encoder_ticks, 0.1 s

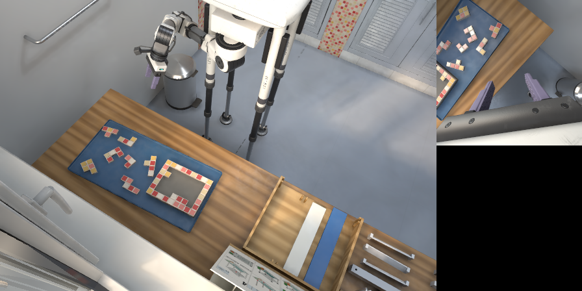R joints 114 80 -56 142 -89 107 59, 476 -254 216, 32 -20 -93, -59 -81 -3, 65. Torso joints 565. Base. Camera 1190 423 1263, -47 -22 -85, -49 87 5
3347,2955,1406,3668,1034,3262,2721,65,565,0,0,2048

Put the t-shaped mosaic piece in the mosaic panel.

3347,2955,1406,3669,1034,3262,2722,65,565,0,0,1995
